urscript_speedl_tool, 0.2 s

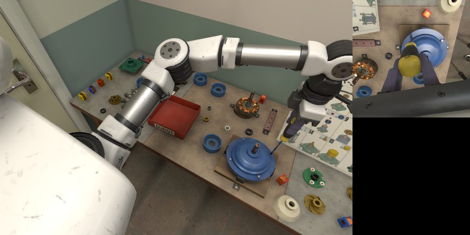R 337 469 351, -1 100 0, -32 0 -95, 30. Base. Camera 1499, 0 77 63, 100 1 0

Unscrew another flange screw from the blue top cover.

speedl(in_tool([-0.001, 0.005, 0.000, 0.04, 0.03, -2.15]), a=5)
rq_move(208)
set_base([0.000, 0.000, 0.00])
